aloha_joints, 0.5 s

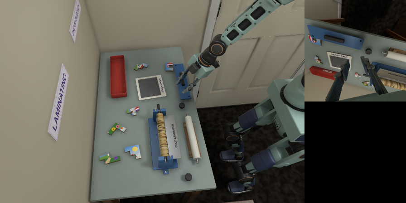R joints 34 23 13 127 9 7 -62, 492 -158 119, 41 -6 -91, -46 85 -26, 43. Torso joints 385. Base. Camera 654 500 925, -1 -58 -82, -100 5 -2
[0.589, 0.403, 0.227, 2.222, 0.150, 0.115, -1.081, 0.31, 0.385, 0.000, 0.000, 0.000]

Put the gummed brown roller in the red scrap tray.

[0.046, 0.407, -0.022, 2.104, -0.106, 0.257, -1.036, 0.31, 0.385, 0.000, 0.000, 0.000]
